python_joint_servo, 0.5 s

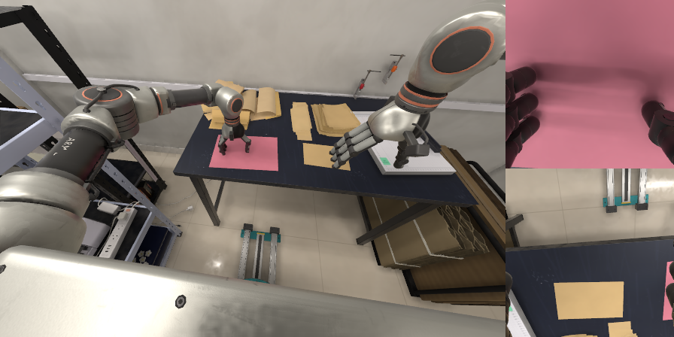R joints 132 49 -122 115 -65 82 147, 426 -230 1010, 0 0 -100, 0 100 0, 126, tips 0 -75 145, 23 74 147, 0 74 147, -23 74 147. L joints 87 24 -104 63 -86 75 -47, 649 158 770, 0 0 -100, 7 -100 0, 86, tips 0 53 145, 23 -50 147, 0 -50 147, -23 -50 147. Torso joints 595. Camera 124 10 1318, 61 8 -79, 13 -99 0
right.servo_j([2.308, 0.858, -2.122, 2.013, -1.135, 1.424, 2.564])
right.gripper.move(0.126)
right.move_thumb(0.000, -0.075, 0.145)
right.move_index(0.023, 0.074, 0.147)
right.move_middle(0.000, 0.074, 0.147)
right.move_ring(-0.023, 0.074, 0.147)
left.servo_j([1.516, 0.418, -1.815, 1.102, -1.495, 1.313, -0.822])
left.gripper.move(0.086)
left.move_thumb(0.000, 0.053, 0.145)
left.move_index(0.023, -0.050, 0.147)
left.move_middle(0.000, -0.050, 0.147)
left.move_ring(-0.023, -0.050, 0.147)
torso.move(0.595)

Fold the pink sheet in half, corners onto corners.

right.servo_j([2.307, 0.856, -2.122, 2.010, -1.135, 1.424, 2.562])
left.servo_j([1.504, 0.413, -1.817, 1.092, -1.499, 1.303, -0.826])
left.move_index(0.023, -0.051, 0.147)
left.move_middle(0.000, -0.051, 0.147)
left.move_ring(-0.023, -0.051, 0.147)
